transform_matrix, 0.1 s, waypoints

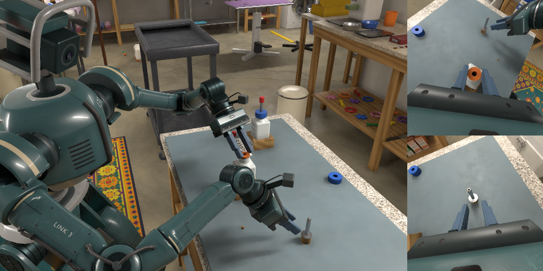R 641 -9 89, 64 24 -73, 35 -94 0, 30. L 491 181 161, 54 -40 -74, -60 -80 0, 30. Base. Camera 601 -647 703, -23 83 -50, 97 25 -3
right matrix: 0.685 0.351 0.639 0.641 0.260 -0.936 0.236 -0.009 0.681 0.005 -0.732 0.089; gripper: 0.030
left matrix: 0.592 -0.596 0.542 0.491 -0.443 -0.803 -0.399 0.181 0.673 -0.004 -0.740 0.161; gripper: 0.030
base: 0.000 0.000 0.000

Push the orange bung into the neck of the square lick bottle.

right matrix: 0.680 0.359 0.640 0.642 0.263 -0.933 0.244 -0.009 0.685 0.002 -0.729 0.089
left matrix: 0.613 -0.597 0.518 0.491 -0.456 -0.803 -0.385 0.181 0.645 -0.001 -0.764 0.137; gripper: 0.019
base: 0.000 0.000 -0.001
